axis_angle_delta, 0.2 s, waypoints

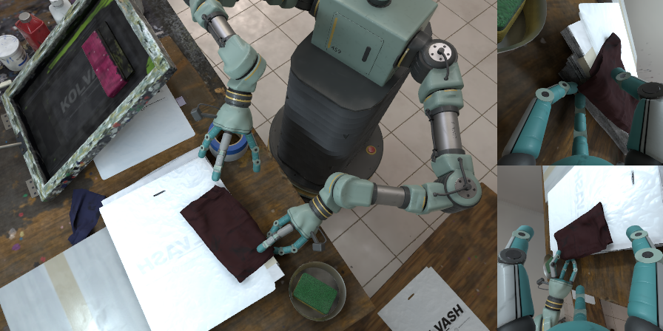R 648 -15 182, 68 30 -67, -61 -27 -75, 142, tips 0 -82 147, 71 41 147, -71 41 147. L 697 177 29, 82 -26 -51, 49 -16 86, 40, tips 0 60 147, 11 -6 147, -10 -6 147. Camera 901 269 1029, -31 -26 -91, -64 77 0

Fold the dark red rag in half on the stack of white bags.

right position: 0.0 0.0 0.0; thumb: 0.0 0.0 0.0; index: 0.0 0.0 0.0; middle: 0.1 0.0 -0.1
left position: 0.0 -0.3 0.6; rotation: -0.02 -0.13 0.99 0.7; gripper: 4.0; thumb: 0.0 0.0 0.0; index: 0.0 0.0 0.0; middle: 0.0 0.0 0.0
